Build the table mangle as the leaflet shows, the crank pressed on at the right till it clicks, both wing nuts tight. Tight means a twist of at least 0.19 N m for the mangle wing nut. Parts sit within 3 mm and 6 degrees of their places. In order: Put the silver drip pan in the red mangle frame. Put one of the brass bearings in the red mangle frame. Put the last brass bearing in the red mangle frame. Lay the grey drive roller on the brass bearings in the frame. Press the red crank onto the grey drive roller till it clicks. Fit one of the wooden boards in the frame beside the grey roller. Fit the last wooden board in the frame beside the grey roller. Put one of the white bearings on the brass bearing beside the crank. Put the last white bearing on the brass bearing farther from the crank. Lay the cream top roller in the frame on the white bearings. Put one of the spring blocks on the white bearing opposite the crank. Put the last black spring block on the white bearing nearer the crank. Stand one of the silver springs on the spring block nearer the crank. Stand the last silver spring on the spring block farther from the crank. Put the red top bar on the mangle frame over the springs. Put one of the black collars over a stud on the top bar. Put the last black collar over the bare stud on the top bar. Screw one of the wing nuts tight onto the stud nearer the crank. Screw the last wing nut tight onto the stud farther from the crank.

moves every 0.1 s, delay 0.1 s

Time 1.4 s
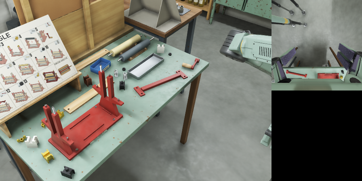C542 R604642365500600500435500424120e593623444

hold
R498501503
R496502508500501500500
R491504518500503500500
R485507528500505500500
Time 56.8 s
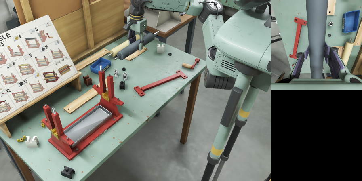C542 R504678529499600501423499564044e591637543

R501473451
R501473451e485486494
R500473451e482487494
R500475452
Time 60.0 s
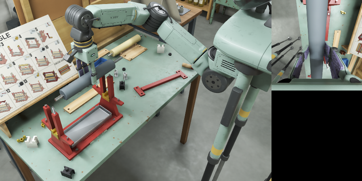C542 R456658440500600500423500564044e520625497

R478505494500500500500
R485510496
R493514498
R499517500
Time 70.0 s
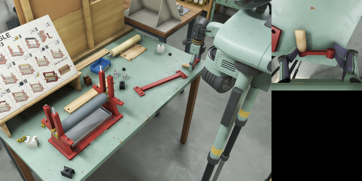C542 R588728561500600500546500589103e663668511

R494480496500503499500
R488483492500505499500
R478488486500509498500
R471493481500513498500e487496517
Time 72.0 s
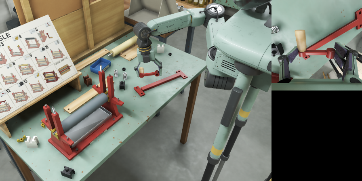C542 R517712513518598494598482496103e591644545

R460494474501518498500
R460494474500518498500
R460494474500518498500e455497492
R459495474501518498500e456498490
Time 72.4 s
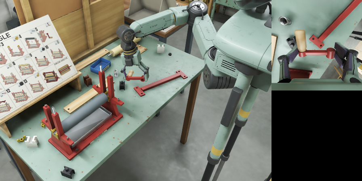C542 R500710502520597490593477470103e570642542

R459495474501518498500e457497487
R462494475501518498500e461497485
R465494477501516498500
R471496481500513499500
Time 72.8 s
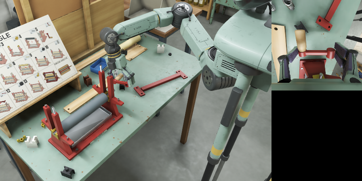C542 R483707491522597486581474447103e553641536

R479497486500509500500
R487498492500506500500
R494499497
R498500499500501500500
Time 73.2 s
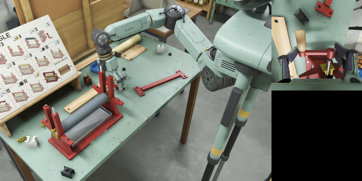C542 R477707486521597484575474439103e547640533

hold
hold
R500499499
R498499497501500500500
R496499495
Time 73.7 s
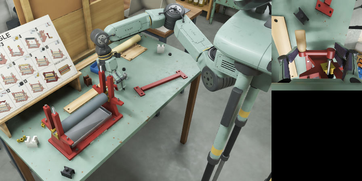C542 R477707486521597484575474439103e546640532

R495500494
R496500494
R496499495
R495499494
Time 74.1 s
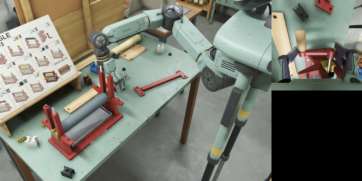C542 R475707483521597485575474439103e544640531

R494500492
R494500492
R494500494
R495500495
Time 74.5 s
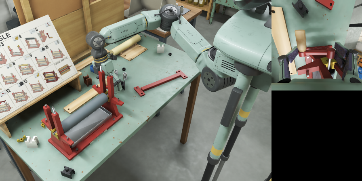C542 R472707480521597485575474439103e541640529

R496500495
hold
R498500496
R500500499
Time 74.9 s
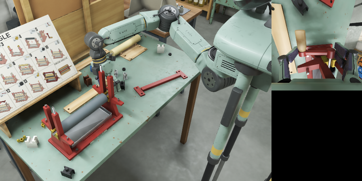C542 R472707480521597485575474439103e540640528

R501500501
R503500503
R505500505
R506500506
R505500506
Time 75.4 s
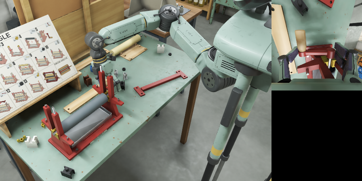C542 R472707480521597485574474438103e541640529

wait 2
R502500503
R501500502
R500500500
R499500499
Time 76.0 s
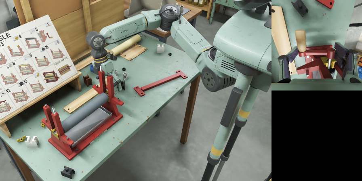C542 R473707481520597484575474439103e542640529

R498500498
R497500498
R498500498
hold
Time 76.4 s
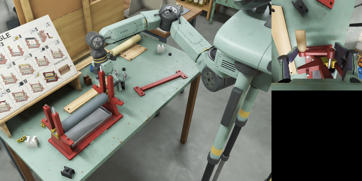C542 R472707480521597485575474439103e541640529

hold
R499500499500500500513
hold
hold
hold
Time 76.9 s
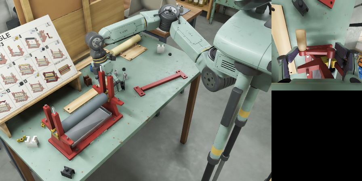C542 R472707480521597485575474439110e540640528

hold
hold
hold
hold
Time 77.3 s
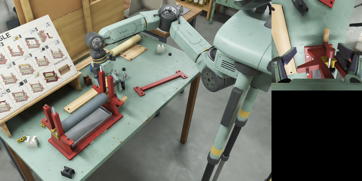C542 R472707480521597485575474439116e540640528

hold
hold
R500494500
R500486500
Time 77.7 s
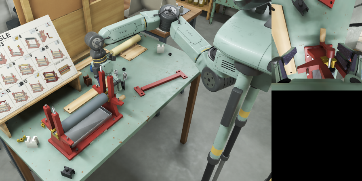C542 R472706480521597485575474439116e540640528

R500475500
R500468500500499500500
R500471502500496500500
R500480504500492500500
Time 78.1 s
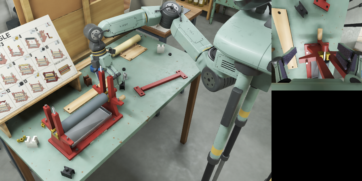C542 R472694480521597485577474441116e541635527

R500490507500488501500
R500496509500484501500e499505502
R501500509500482501500
R501501510500481501500
